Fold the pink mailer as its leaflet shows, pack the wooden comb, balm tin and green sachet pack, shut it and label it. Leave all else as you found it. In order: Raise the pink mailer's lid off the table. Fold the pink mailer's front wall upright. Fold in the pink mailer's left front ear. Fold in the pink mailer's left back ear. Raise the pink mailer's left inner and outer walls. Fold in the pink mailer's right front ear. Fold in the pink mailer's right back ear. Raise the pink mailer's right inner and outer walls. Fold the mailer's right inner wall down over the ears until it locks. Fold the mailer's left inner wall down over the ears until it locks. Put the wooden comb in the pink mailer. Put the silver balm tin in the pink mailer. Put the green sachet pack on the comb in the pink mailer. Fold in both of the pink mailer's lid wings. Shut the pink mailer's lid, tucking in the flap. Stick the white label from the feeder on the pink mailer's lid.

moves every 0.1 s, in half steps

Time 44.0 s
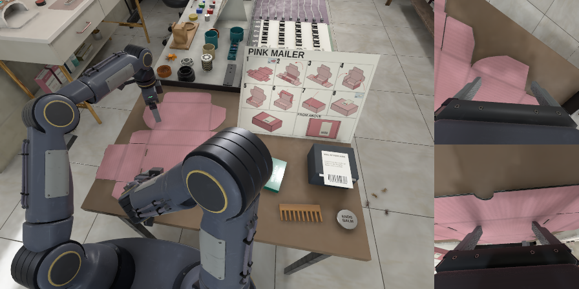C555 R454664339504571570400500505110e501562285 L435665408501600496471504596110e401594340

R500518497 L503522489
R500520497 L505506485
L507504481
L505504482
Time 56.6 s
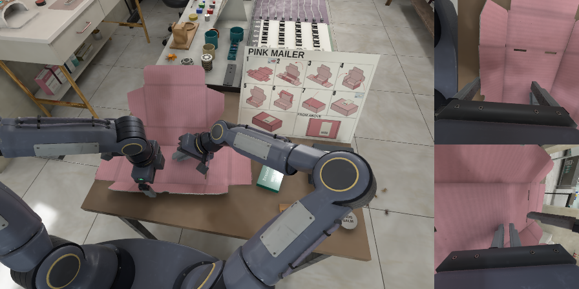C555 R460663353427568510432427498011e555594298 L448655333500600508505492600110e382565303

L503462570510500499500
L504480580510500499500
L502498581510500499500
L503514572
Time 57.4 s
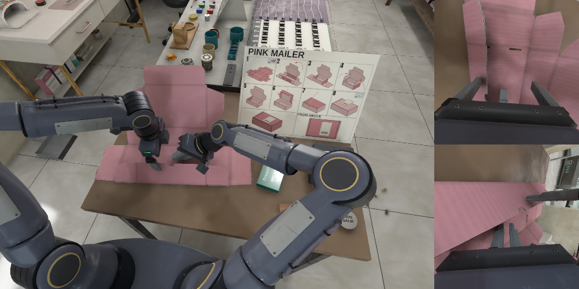C555 R460663353427568510432427498011e555594298 L450655354501599513506487599110e385569312

hold
hold
L468502485495500488494
L438502467487500477489
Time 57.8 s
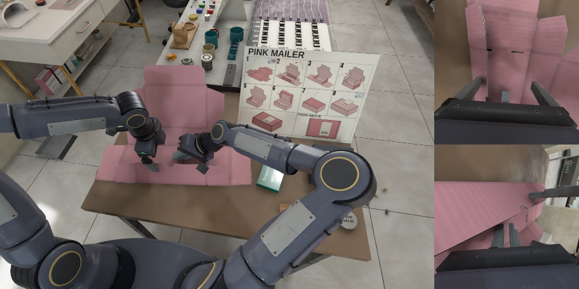C555 R460663353427568509432427499010e555594298 L446655351506599510505490599110e382569310

L422502454486502472500
L423502453486502472483
L426502459487502471500
L425500467490502468491
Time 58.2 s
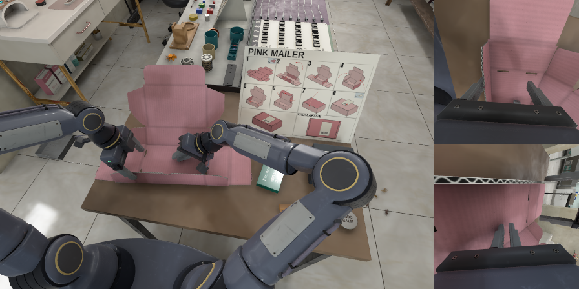C555 R460663353427568509432427498011e555594298 L430655342527596500505499600084e370565291

L428500476495502467500
L436500488496500469500
L459500518498500477500
L486500542499502487500
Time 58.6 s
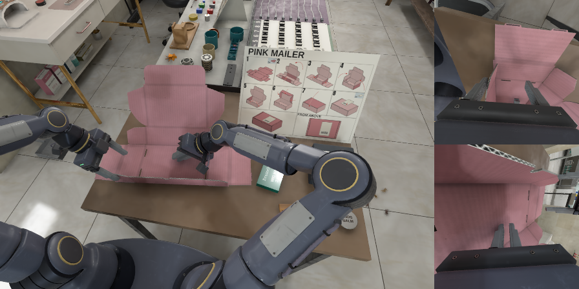C555 R460663353427568510432427498011e555594298 L419655342546589498505500600082e369563280

R499528496 L519500545
L540500536500500500497
L556500520
L563500508
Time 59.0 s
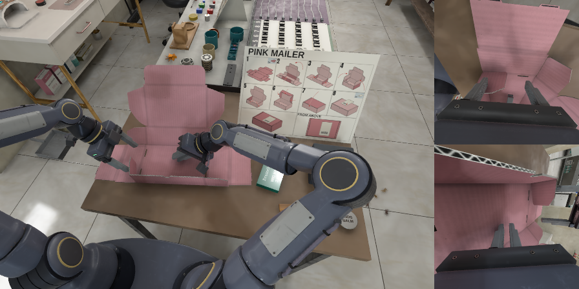C555 R460663353427568510432427498011e555594297 L428655349546588497506500600081e366566290

L562500498
L550500496
L493500501
L433500509501498499500
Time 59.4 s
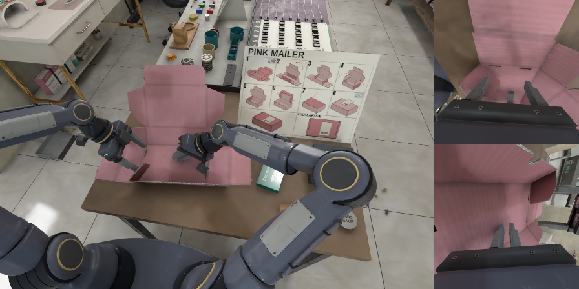C555 R460663353427568510432427498011e555594297 L431655349546589497505500600079e367567293

L405500520507496499500
L409500533513494499500
L430500554520490498500
L450500574523486498500
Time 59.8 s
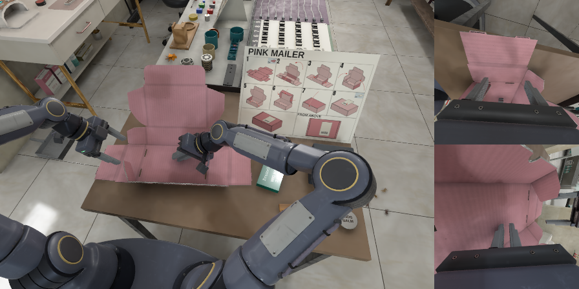C555 R460663353427568510432427498011e555594297 L414655358547587510499489599079e366565287

L471506588516490499500
L492512587
L529520563503500500500e484532566
L557524519
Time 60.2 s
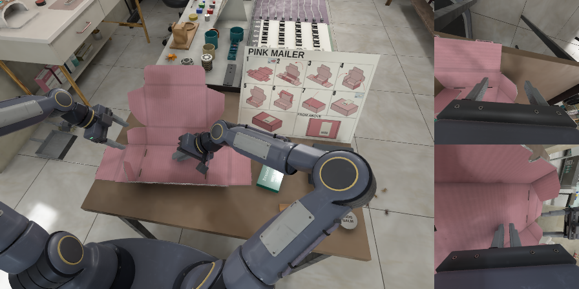C555 R460663353427568509432427498011e555594297 L416658373547587516497484599079e362571298

L541510468
L514494431
L498486416
L506490417
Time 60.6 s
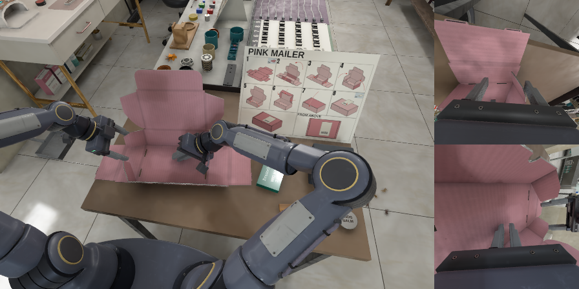C555 R460663353427568510432427498011e555594297 L419657359547587517496483598080e365567290

L532494439
L555498462497502500509
L574506469490506501500
L582514472486510505530
